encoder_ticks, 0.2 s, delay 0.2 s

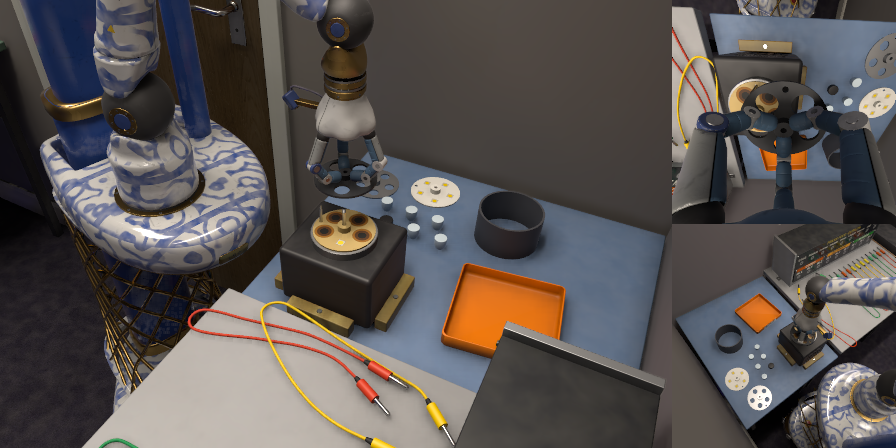R joints -35 4 -2 121 0 55 -50, 351 188 959, 0 -1 -100, 12 99 -1, 17, tips 0 -17 132, 14 7 132, -14 8 132. Torso joints 474. Base. Camera 921 -311 1516, -58 49 -65, 65 76 -1
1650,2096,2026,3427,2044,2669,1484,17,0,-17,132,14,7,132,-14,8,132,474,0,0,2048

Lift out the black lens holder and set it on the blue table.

1556,2093,2110,3452,2040,2649,1664,2,0,-13,130,8,4,129,-8,5,128,474,0,0,2048
